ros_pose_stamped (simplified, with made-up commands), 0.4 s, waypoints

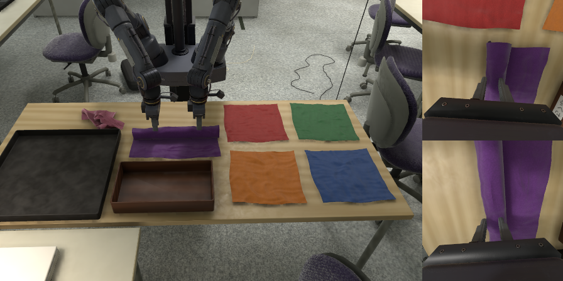R 506 -88 57, 0 0 -100, 100 0 0, 26. L 504 91 57, 0 0 -100, 100 0 0, 26. Base. Camera 1567 88 927, -74 4 -67, 4 100 1
right_pose: {position: {x: 0.5064, y: -0.0881, z: 0.0570}, orientation: {x: -0.709, y: -0.705, z: -0.001, w: 0.001}}
right_gripper: {position: 0.0259}
left_pose: {position: {x: 0.5040, y: 0.0913, z: 0.0569}, orientation: {x: 0.708, y: 0.707, z: -0.002, w: 0.001}}
left_gripper: {position: 0.0260}
base: {forward: 0.0000, left: 0.0000, turn_left: 0.000}

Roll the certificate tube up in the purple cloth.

right_pose: {position: {x: 0.5293, y: -0.0887, z: 0.0535}, orientation: {x: -0.709, y: -0.705, z: 0.000, w: 0.001}}
left_pose: {position: {x: 0.5265, y: 0.0908, z: 0.0533}, orientation: {x: 0.708, y: 0.707, z: -0.003, w: -0.001}}
base: {forward: 0.0002, left: 0.0001, turn_left: 0.000}
